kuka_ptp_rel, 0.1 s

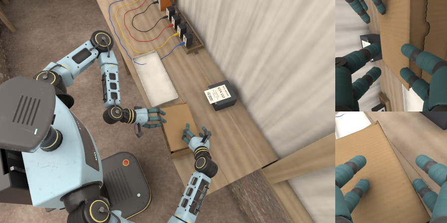R joints 39 43 -51 94 96 -45 61, 532 -56 105, 26 81 -53, 82 -48 -32, 61, tips 18 -39 131, 19 38 131, -19 39 131, -19 -39 131. L joints 80 39 -113 142 5 -85 100, 409 46 145, 80 -23 -55, -53 15 -83, 24, tips 18 20 131, 19 -20 131, -19 -22 132, -19 21 131. Torso joints 702. Base. Camera 283 -329 1101, 16 38 -91, 90 -43 -1

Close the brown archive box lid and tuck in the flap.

R: PTP_REL {A1 -0.25, A2 -0.02, A3 0.15, A4 -0.06, A5 0.24, A6 0.01, A7 -1.93}
R: GRIP(61.7)
L: PTP_REL {A1 0.92, A2 0.72, A3 1.02, A4 -2.94, A5 2.40, A6 2.75, A7 -1.16}
L: GRIP(24.1)
L: SET_middle({middle_x 0.0, middle_y 0.9, middle_z -0.8})
